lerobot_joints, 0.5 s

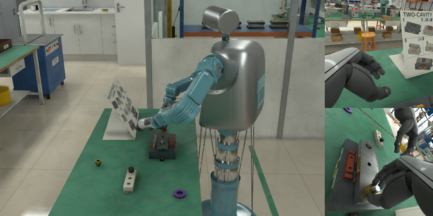R joints 51 11 -82 95 47 -51 -1, 340 120 99, 4 6 -100, 14 99 7, 20, tips 15 27 124, 23 62 124, 6 62 123. L joints -14 76 -29 129 -15 -32 136, 373 268 148, 30 -62 -73, -90 -44 0, 29, tips 15 -25 124, 23 -68 125, 7 -69 125. Torso joints 379. Base. Camera -476 1826 983, 40 -83 -38, -90 -43 -1
{"right_j1.pos": 51.2, "right_j2.pos": 10.6, "right_j3.pos": -82.3, "right_j4.pos": 95.4, "right_j5.pos": 46.9, "right_j6.pos": -51.3, "right_j7.pos": -1.4, "right_grip.pos": 21, "right_thumb_x.pos": 15.2, "right_thumb_y.pos": 26.9, "right_thumb_z.pos": 124.2, "right_index_x.pos": 23.0, "right_index_y.pos": 62.0, "right_index_z.pos": 124.1, "right_middle_x.pos": 6.2, "right_middle_y.pos": 62.3, "right_middle_z.pos": 122.6, "left_j1.pos": -13.6, "left_j2.pos": 76.2, "left_j3.pos": -28.8, "left_j4.pos": 129.5, "left_j5.pos": -14.8, "left_j6.pos": -31.8, "left_j7.pos": 136.1, "left_grip.pos": 30, "left_thumb_x.pos": 15.4, "left_thumb_y.pos": -24.8, "left_thumb_z.pos": 124.1, "left_index_x.pos": 23.4, "left_index_y.pos": -68.2, "left_index_z.pos": 124.9, "left_middle_x.pos": 6.5, "left_middle_y.pos": -68.6, "left_middle_z.pos": 125.4, "t1.pos": 379.2, "forward.pos": 0.0, "left.pos": 0.0, "turn_left.pos": 0.0}

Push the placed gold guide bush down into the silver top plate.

{"right_j1.pos": 52.6, "right_j2.pos": 9.9, "right_j3.pos": -82.0, "right_j4.pos": 94.9, "right_j5.pos": 49.8, "right_j6.pos": -54.4, "right_j7.pos": -1.3, "right_grip.pos": 23, "right_thumb_x.pos": 15.1, "right_thumb_y.pos": 27.0, "right_thumb_z.pos": 123.7, "right_index_x.pos": 24.0, "right_index_y.pos": 67.8, "right_index_z.pos": 125.2, "right_middle_x.pos": 6.2, "right_middle_y.pos": 67.8, "right_middle_z.pos": 124.8, "left_j1.pos": -13.7, "left_j2.pos": 76.4, "left_j3.pos": -28.7, "left_j4.pos": 129.7, "left_j5.pos": -14.8, "left_j6.pos": -32.0, "left_j7.pos": 136.2, "left_grip.pos": 30, "left_thumb_x.pos": 15.5, "left_thumb_y.pos": -24.5, "left_thumb_z.pos": 124.1, "left_index_x.pos": 23.4, "left_index_y.pos": -68.2, "left_index_z.pos": 124.9, "left_middle_x.pos": 6.5, "left_middle_y.pos": -68.4, "left_middle_z.pos": 125.4, "t1.pos": 378.6, "forward.pos": -0.2, "left.pos": 0.2, "turn_left.pos": 0.0}
